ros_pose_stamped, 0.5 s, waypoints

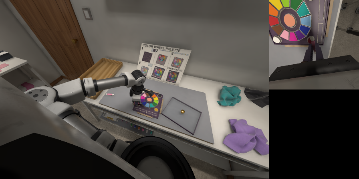R 554 182 834, 0 1 -100, -93 -35 -1, 11. Base. Camera 239 36 1361, 59 30 -75, 46 -89 0
pose: {position: {x: 0.5542, y: 0.1820, z: 0.8340}, orientation: {x: -0.823, y: 0.568, z: 0.001, w: 0.005}}
gripper: {position: 0.0110}
base: {forward: 0.0000, left: 0.0000, turn_left: 0.000}

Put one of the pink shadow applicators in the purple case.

pose: {position: {x: 0.5373, y: 0.1453, z: 0.8185}, orientation: {x: -0.746, y: 0.666, z: 0.001, w: 0.003}}
gripper: {position: 0.0072}
